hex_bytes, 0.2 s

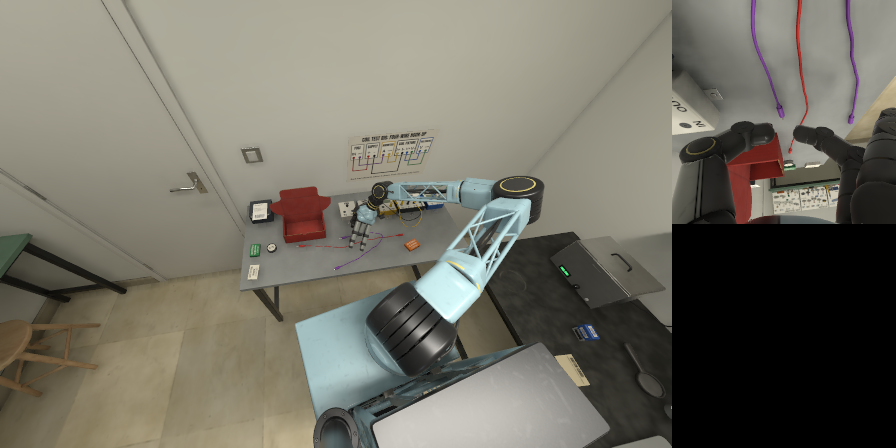R 87 948 667, -44 89 -13, 5 -12 -99, 22, tips 0 -24 158, 30 123 159, 0 21 160, -30 123 159. Camera 1025, 0 80 60, 100 0 0

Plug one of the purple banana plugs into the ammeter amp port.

71680B8577527BB681DAE800800800800800800800800800800800800
